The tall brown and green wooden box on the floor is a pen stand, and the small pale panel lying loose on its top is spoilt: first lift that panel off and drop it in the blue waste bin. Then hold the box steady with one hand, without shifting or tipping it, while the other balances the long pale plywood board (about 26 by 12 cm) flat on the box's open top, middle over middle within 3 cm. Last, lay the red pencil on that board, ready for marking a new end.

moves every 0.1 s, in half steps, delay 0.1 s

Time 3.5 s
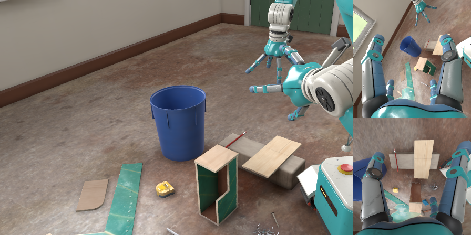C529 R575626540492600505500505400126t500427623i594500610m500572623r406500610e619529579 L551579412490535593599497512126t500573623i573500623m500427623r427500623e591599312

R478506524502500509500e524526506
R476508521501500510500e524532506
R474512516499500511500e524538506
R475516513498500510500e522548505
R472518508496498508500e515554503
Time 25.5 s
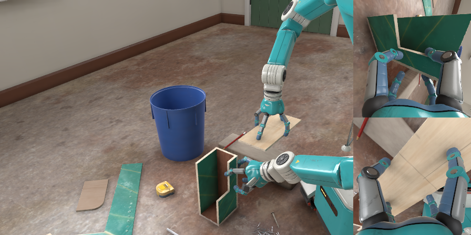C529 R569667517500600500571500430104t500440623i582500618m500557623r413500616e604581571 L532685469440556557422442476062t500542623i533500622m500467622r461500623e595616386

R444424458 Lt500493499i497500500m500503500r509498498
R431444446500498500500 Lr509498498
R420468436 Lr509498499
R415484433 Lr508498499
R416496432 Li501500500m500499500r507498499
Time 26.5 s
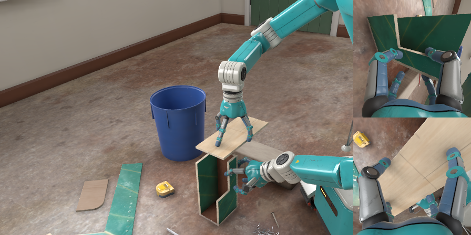C529 R528655485501600500572499431104t500440623i582500618m500557623r413500616e570593543 L532685469440556557422442476062t500542623i533500623m500467623r461500623e595616386

R439508452 Lt500493499r510498498
R452516462 Lt500494499i499500500m500501500r508498499
R466520472 Lt500495499i502500500m500498500r506498499
R476518481 Lt500496499i503500501m500497501r505498499
R488510489 Lt500497500i504500501m500496501r504498499
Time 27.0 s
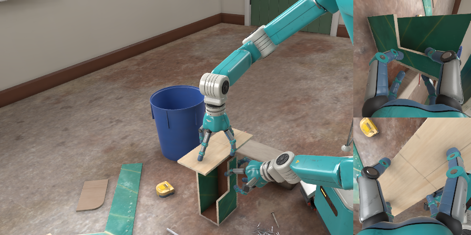C529 R516660475500600500573500431104t500440623i582500618m500557623r413500616e562595529 L532685469440556557422442476061t500542623i532500622m500468622r461500623e595616386

R497500497 Lt500494499i500500501m500500501r508498498
Lt500493499i497500499m500503499r510498498
Lr510498498
R500498500 Lr509498499
R500506500 Lr508498499
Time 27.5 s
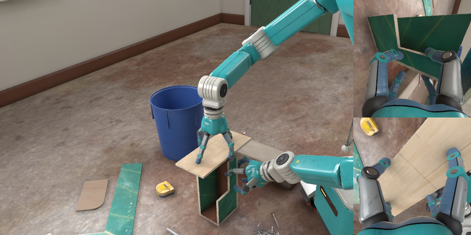C529 R515660475500600499573500431104t500440623i582500618m500557623r413500616e562595529 L532685469440556557422442476059t500542623i531500622m500469622r461500623e595616386

R500516500 Lt500494499i501500500m500499500r507498499
R503520500 Lr507498499
R502518499 Lt500495500r507498499
R502514499 Lr507498499
R500510500 Lt500493499i499500500m500501500r509498498
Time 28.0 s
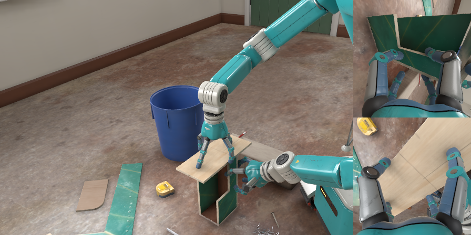C529 R515666475500600500573500431104t500440623i582500618m500557623r413500616e563597527 L532685469440556557422442476060t500542623i532500622m500468622r461500623e595616386

Lr510498498
Lr509497499
R501500502500500500500 Lt500494499r508497499
Lt500495499i501500500m500499500r507498499
Rt500519500i497500502m500472498r502500501 Lt500496500i503500501m500497501r506498499
Rt500506501i499500501m500490501r501500500 Lr505498499
R501496502t500499500i499500500m500501500r500500501 Lt500495499i501500500m500499500r507498499
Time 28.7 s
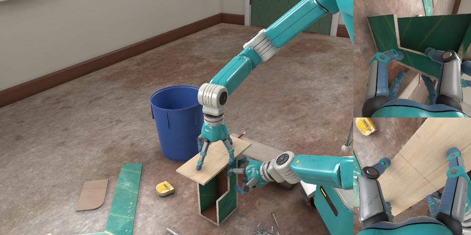C529 R515666475500600500573500431104t500439623i583500618m500557623r413500616e563597526 L532685469440556557422442476061t500542623i532500622m500468622r461500623e595616386

Rt500498500i499500500m500502500r501500501 Lt500493499i498500500m500502500r510497499
Rt500497500m500503500 Lr510497498
Rt500496500m500504500r501500500 Lr509497498
R500496500t500491500i507500496m500511500r495500496 Lr508497499
R500486500t500493500i509500495r493500495 Lt500495499i502500500m500498500r506498499
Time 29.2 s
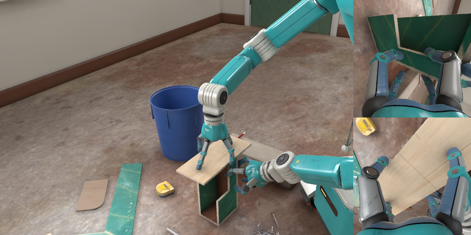C529 R515666475500600500573500431114t500434623i583500617m500562623r414500617e563597527 L532685469440556557422442476060t500542623i531500622m500469622r461500623e595616386

R500474500t500497500i512500492r491500493 Lt500496499i504500500m500496500r504498499
R500460500r495500496 Lt500497500r503498500
R500450500r496500496 Lt500495500i501500500m500499500r506498499
R500446500r497500497 Lt500493500i497500500m500503500r509498499
R500450500i501500499r497500497 Lt500493499r510498498
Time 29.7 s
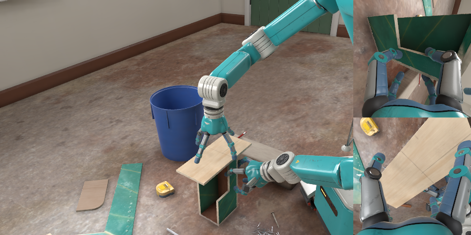C529 R515657475500600500573500431126t500429623i595500609m500571623r407500611e562593530 L532685469440556557422442476063t500542623i534500622m500466622r460500623e595616386

R500468500 Lr510498498
Lr508498499
Lt500495499i502500500m500498500r506498499
Lt500497499i504500500m500496500r504498499
Lt500497500r503498500
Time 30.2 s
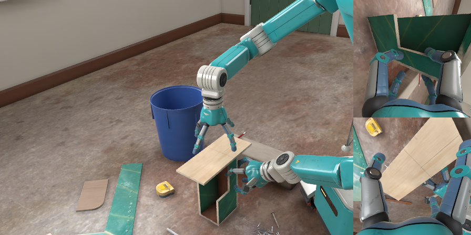C529 R515652475500600500573500431126t500429623i596500609m500571623r404500609e561592531 L532685469440556557422442476061t500542623i533500622m500467622r461500623e595616386

Ri497500502r503500502 Lr504498500
Rt500499500i490500508m500501500r510500508 Lr504498500
Ri482500512r517500512 Lr504498499
Rt500498500i481500512m500502500r519500512 Lr504498499
Rt500499500i485500508m500501500r515500508 Lr504498499
Lr504498499
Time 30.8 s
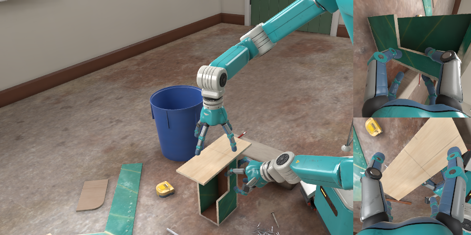C529 R515652475500600500573500431126t500427623i578500621m500573623r421500621e561592531 L532685469440556557422442476064t500542624i535500622m500465622r460500623e595616386

Lr504498499
Ri499500500 Lr504498500
R503496503t500504500i496500500m500495500r505500500 Lt500498499r503499500
R507494515498506501500t500512500i488500500m500487500r512500500 Lt500499500r501500500
R511492532494512502500t500512500i488500500m500488500r512500500 Lt500501500i501500500m500499500r499500500
